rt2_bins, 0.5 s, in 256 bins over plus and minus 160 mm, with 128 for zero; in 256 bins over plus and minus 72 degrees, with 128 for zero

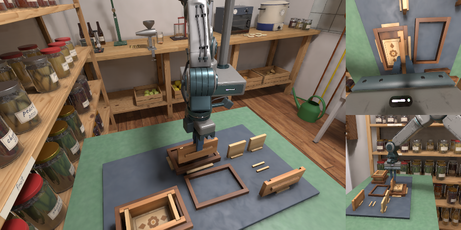R 628 -125 107, 0 0 -100, 96 29 0, 11. Base. Camera 1031 -204 516, -82 1 -57, 4 100 -5

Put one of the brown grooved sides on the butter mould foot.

0 128 128 116 128 128 128 255 128 128 128
